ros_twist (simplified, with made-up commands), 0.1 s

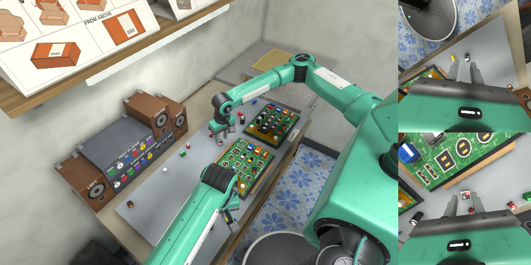R 587 -134 64, -1 0 -100, 35 94 0, 35. L 362 217 167, 0 0 -100, 66 75 0, 29. Base. Camera 199 467 867, 45 -52 -73, -78 -62 -4

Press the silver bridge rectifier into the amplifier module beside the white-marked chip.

right_twist: {linear: {x: 0.014, y: -0.001, z: -0.010}, angular: {x: 0.03, y: 0.01, z: -0.03}}
right_gripper: {position: 0.035}
left_twist: {linear: {x: 0.000, y: 0.000, z: 0.000}, angular: {x: 0.00, y: 0.00, z: 0.00}}
left_gripper: {position: 0.029}
cmd_vel: {linear: {x: 0.000, y: 0.000}, angular: {z: 0.00}}
